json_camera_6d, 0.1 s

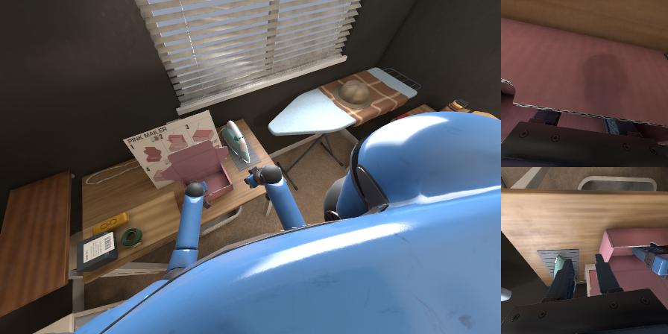R 0 54 792, -32 12 94, -77 55 -33, 36. L -282 117 906, -24 6 97, -89 40 -24, 63. Base. Camera 861, 0 -51 -86
{"right": {"position": [0.000, 0.054, 0.792], "rotation": [0.551, 0.830, 0.086, -0.770, 0.546, -0.330], "gripper": 0.036}, "left": {"position": [-0.282, 0.117, 0.906], "rotation": [0.399, 0.916, 0.037, -0.886, 0.395, -0.242], "gripper": 0.063}, "base": [0.000, 0.000, 0.000]}

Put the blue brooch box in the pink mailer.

{"right": {"position": [-0.001, 0.054, 0.792], "rotation": [0.551, 0.830, 0.087, -0.770, 0.546, -0.330], "gripper": 0.036}, "left": {"position": [-0.281, 0.117, 0.906], "rotation": [0.399, 0.916, 0.037, -0.886, 0.396, -0.241], "gripper": 0.070}, "base": [0.000, 0.000, 0.000]}
